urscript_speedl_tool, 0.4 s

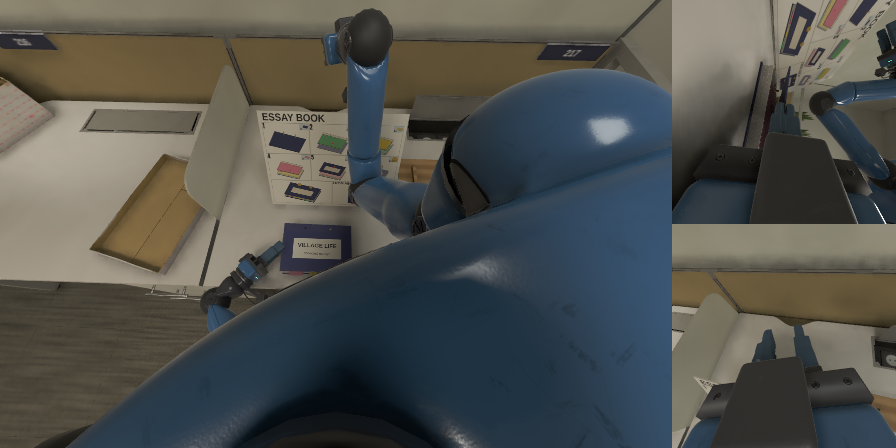R -1 336 609, -25 53 81, 96 0 29, 29. L -172 658 210, 69 7 72, 9 -100 1, 2. Base. Head -34 66. Camera 1455, 0 92 40, 100 0 0

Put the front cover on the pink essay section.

speedl(in_tool([0.000, 0.000, 0.000, 0.00, 0.00, 0.00]), a=5) # right
rq_move(176) # right
speedl(in_tool([0.000, -0.001, 0.003, 0.14, 0.00, 0.14]), a=5) # left
rq_move(198) # left
set_base([0.000, 0.000, 0.000])
set_head([0.00, 0.00])
